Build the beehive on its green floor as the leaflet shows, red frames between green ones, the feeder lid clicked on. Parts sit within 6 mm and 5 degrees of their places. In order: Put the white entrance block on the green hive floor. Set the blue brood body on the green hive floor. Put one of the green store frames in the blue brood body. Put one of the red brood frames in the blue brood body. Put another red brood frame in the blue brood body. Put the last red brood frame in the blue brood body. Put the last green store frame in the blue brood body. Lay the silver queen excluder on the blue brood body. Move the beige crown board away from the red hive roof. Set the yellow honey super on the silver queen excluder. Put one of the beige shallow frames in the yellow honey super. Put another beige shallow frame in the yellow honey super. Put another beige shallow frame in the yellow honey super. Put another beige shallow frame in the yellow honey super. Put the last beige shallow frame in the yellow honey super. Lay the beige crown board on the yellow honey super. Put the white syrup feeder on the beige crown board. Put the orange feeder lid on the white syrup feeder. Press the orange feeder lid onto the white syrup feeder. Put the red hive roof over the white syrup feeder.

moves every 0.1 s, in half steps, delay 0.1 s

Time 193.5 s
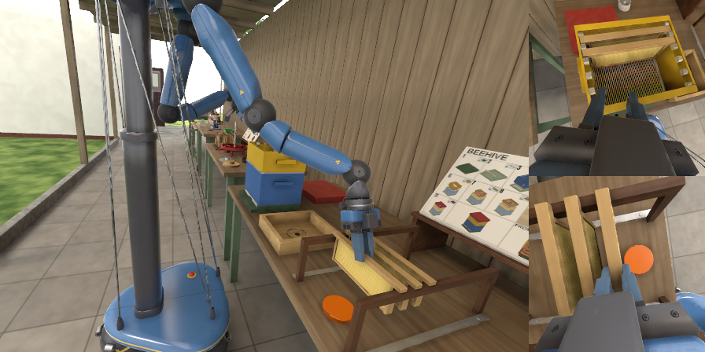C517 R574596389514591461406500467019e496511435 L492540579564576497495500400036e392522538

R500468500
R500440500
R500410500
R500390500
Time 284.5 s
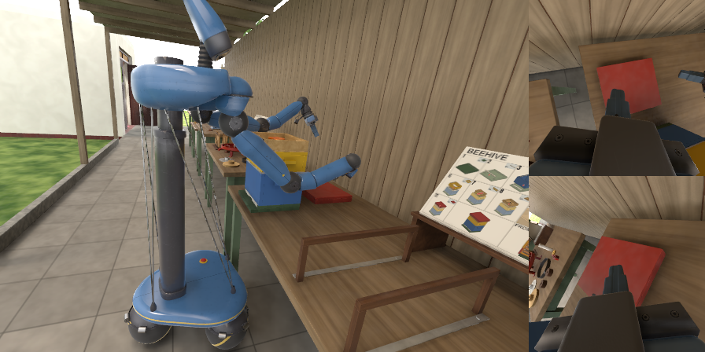C517 R617590579516552584576547456000e534585508 L589553651550585485497484401000e496542626

R494540490495508513500 L485618517496488499500
R494538490495508511500 L490618514497484495500
R496540491497506512500 L492618508500482494500
R496542491497506512500 L495616503502480492500
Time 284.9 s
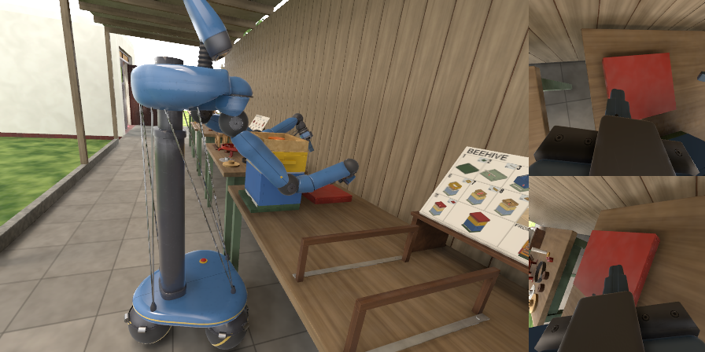C517 R616599577516556581569553450000e532587507 L586579654552584487506481402000e489561624

R496542491498506510500 L499616498502478490500
R498542491498504508500 L499610496504478491500
R498538493499502506500 L499588496504484493500
R499532496 L500564498503492497500
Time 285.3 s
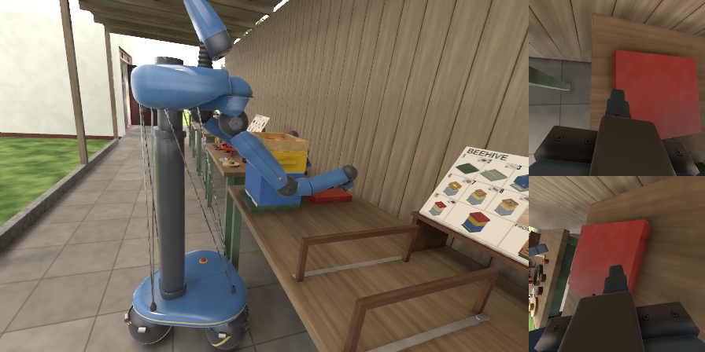C517 R616609575514558580563557447000e531588507 L585604654559581498520483404000e482577618

R500518498 L500534500502496499500
R500504500
hold
hold
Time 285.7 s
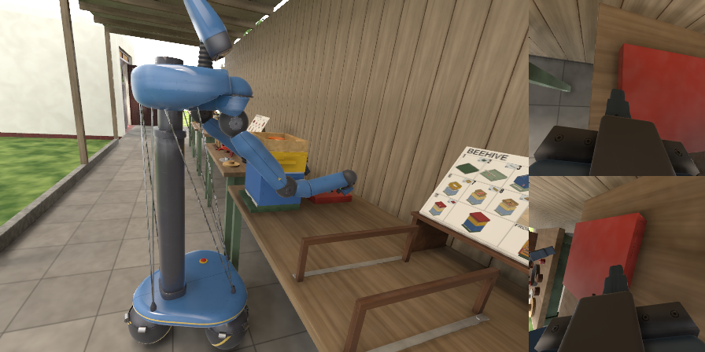C517 R616612575514558580563557447000e531589507 L586611654560580501523484404000e481579617

hold
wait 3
L498498500
hold
hold
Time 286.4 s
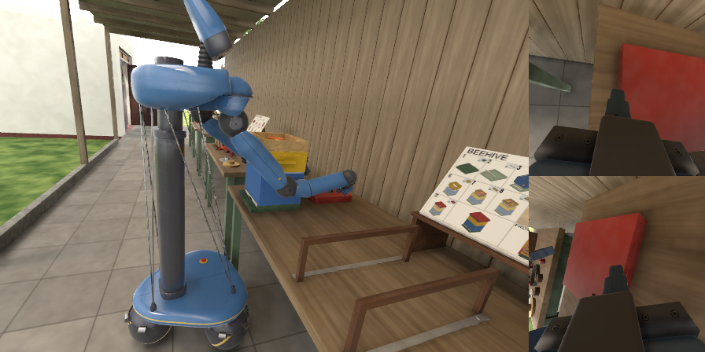C517 R615612575514558580563557447000e531589507 L585610654560580501523484404000e481579617

hold
R498524500498502501500 L500524498
R498548500 L500548498
R500556500500500500500 L500558498498500500500
R500554498 L500556498
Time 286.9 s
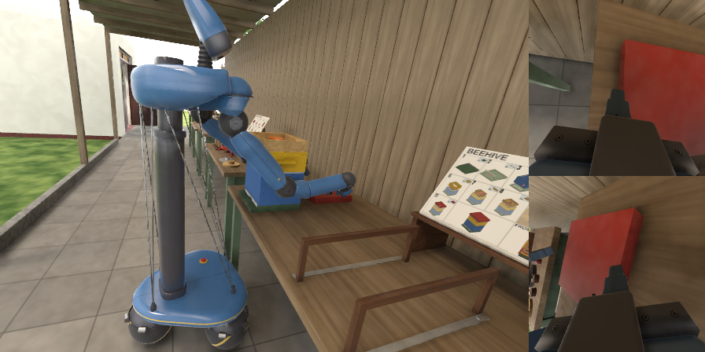C517 R615619575514559579562557446000e530589507 L585617654560580500523483404000e480580616

R500546498 L498546500
R498534500 L498532500
R498518500 L500516500
L500504500
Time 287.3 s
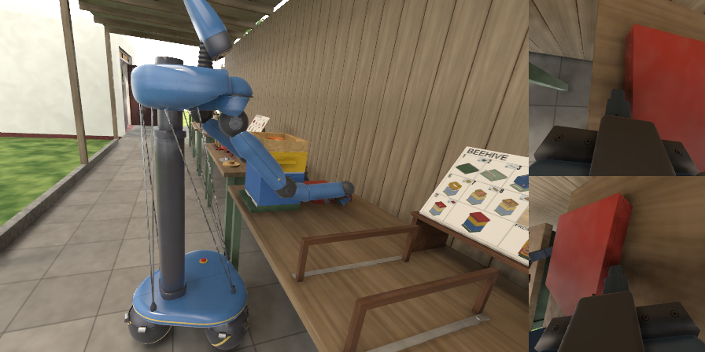C517 R615628575514559579562557446000e530589506 L585626653560580500523483404000e480581616

hold
hold
R496498509 L502500490
R493500519 L507500481
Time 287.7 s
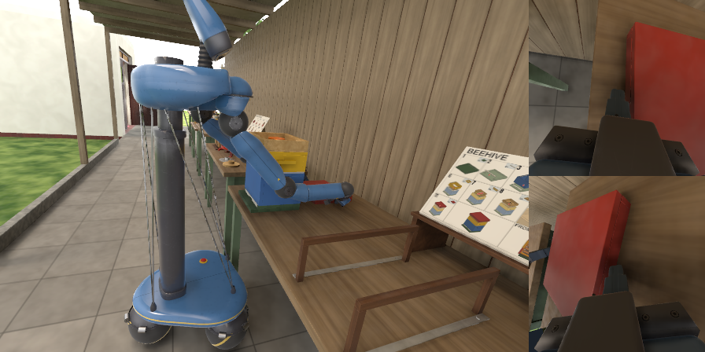C517 R615628576514559579562557446000e530589507 L586627653560580500523483404000e480581616

R493500519 L507500481
R494498515 L506498485
R495498511 L503498488
R495494513 L503494486
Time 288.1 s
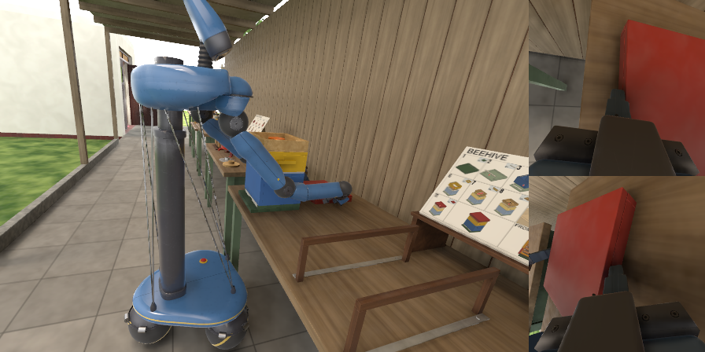C517 R614628578515560579562557446000e529590508 L587627650560580501524483404000e480581614

R495474511 L503474486
R493448511 L503448486498502500500
R486420507 L500420484
R475404502502500500500 L491404479499506498500
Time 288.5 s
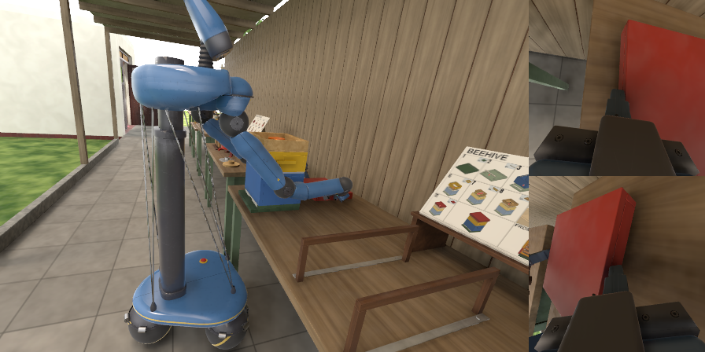C517 R614622578515560578562556445000e529590508 L586620650559581502525484404000e480581614

R452412494502504500500 L476410473497510497500
R429430488504506501500 L462430470496512499500
R424454489504506499500 L459454473496512499500
R437470496504506499500 L467472477497512497500
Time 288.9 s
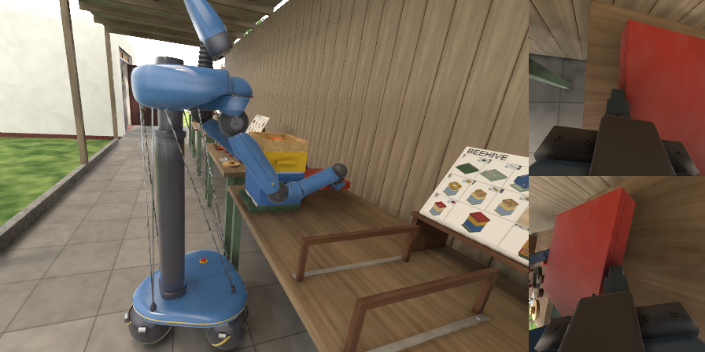C517 R604605574519560577559556442000e522596506 L580604647559581499520484403000e478583614

R460484504 L482486483
hold
L503496486
R495496511
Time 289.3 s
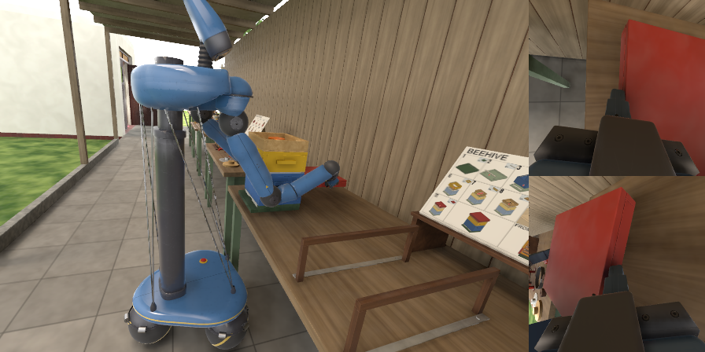C517 R597603573522560577557556440000e515600504 L576602647559581497517484403000e476586614

hold
hold
hold
R495488511 L503490486
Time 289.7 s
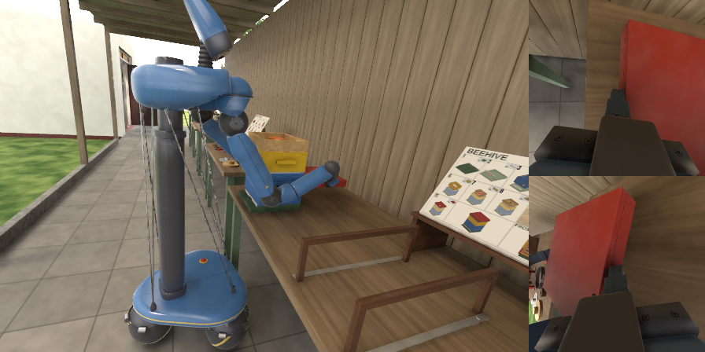C517 R597604573522560577557556440000e515600504 L576602647559581497517484403000e476586614

R495480511e501486504 L503482486e502486499
R493472511e499474504 L503472486e500474498
R493466511e497468503 L502466486e500466498
R493458511e499462504 L502460486e500462498
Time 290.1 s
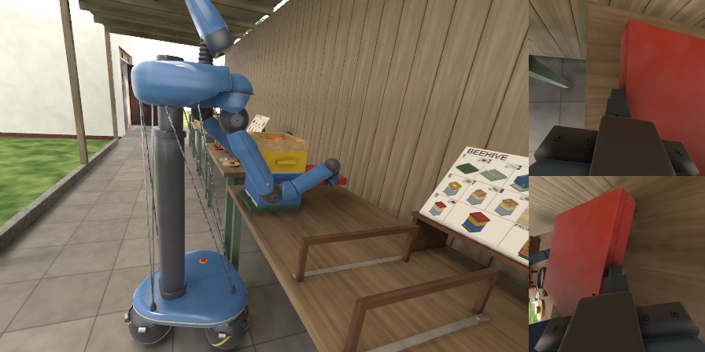C517 R597599573522560577557556440000e515596504 L576597647559581497517484403000e476581614

R493450511e501458504 L502452486e502458499
R495444511e503456505 L503446486e504456499
R495444511e505456505 L503444486e504456499
R493448511e503458505 L503448486e504456499
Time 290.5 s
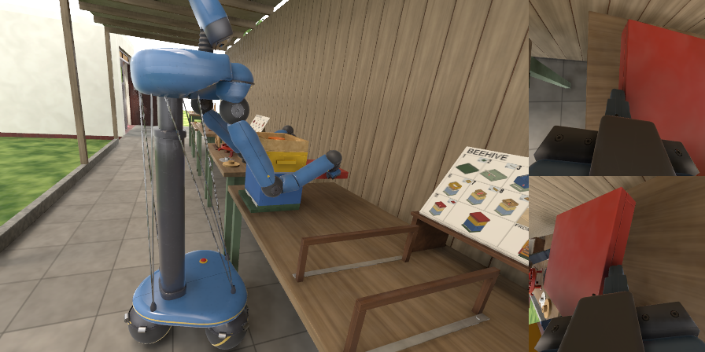C517 R598590573522560577557556440000e515589504 L576588647559581497517484403000e476574614

R493454511e501460504 L503452486e502458499
R493454511e501460504 L503454486e502458499
R495458511e499460504 L502458486e500460498
R495456511e499458504 L502456486e500458498
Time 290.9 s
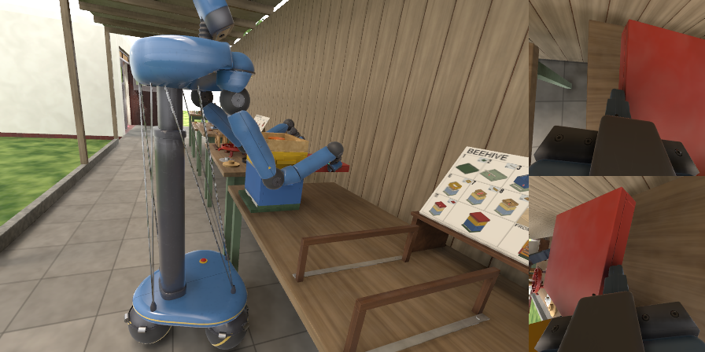C517 R598579573522560577557556440000e516577504 L576578647559581497517484403000e476562614

R493454511e499458504 L503454486e502456499
R493450511e501458504 L503450486e504456499
R493454511e501460504 L503454486e502458499
R493456511e499460504 L503456486e502460499
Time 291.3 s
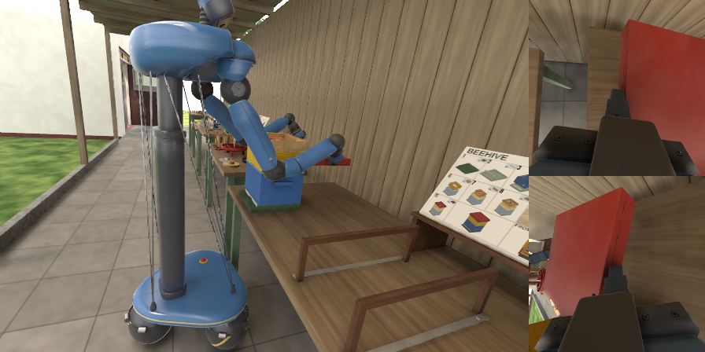C517 R598571573522560577557556440000e516570504 L576569647559581497517484403000e476555614

R493454511e499460504 L503454486e502458499
R493454511e501458504 L502454486e502458499
R493454511e501458504 L502452486e502458499
R493456511e499460504 L502456486e502458499
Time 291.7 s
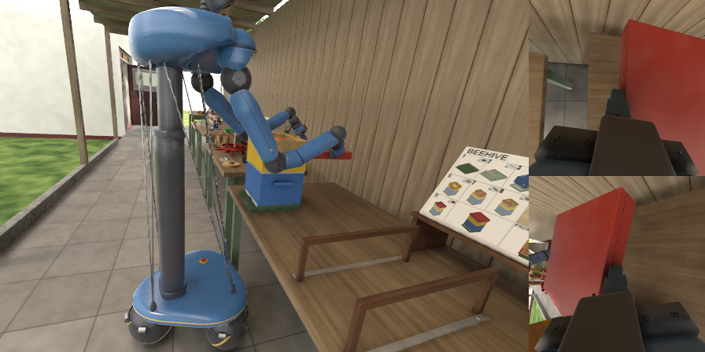C517 R597562573522560577557556440000e516561504 L576560647559581497517484403000e476546614

R493454511e501458504 L503454486e502458499
R495456511e499458504 L503456486e502458499
R495456511e501458504 L503456486e502458499
R493454511e501458504 L502456486e502458499
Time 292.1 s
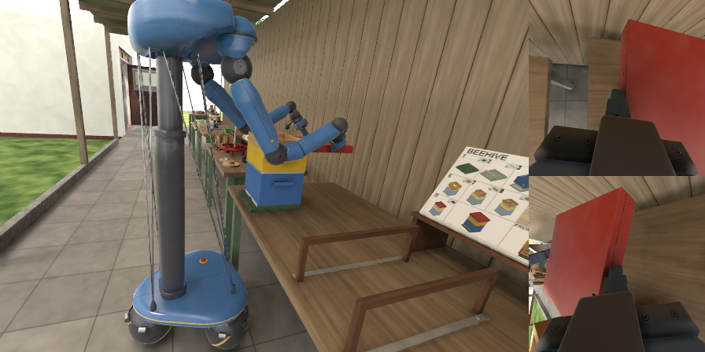C517 R598552573522560577557556440000e516550504 L576551647559581497517484403000e476535614

R493450511e501458504 L502452486e502456499
R493452511e499458504 L503452486e502456499
R493454511e499458504 L503454486e502456499
R493454511e499458504 L502452486e502456499
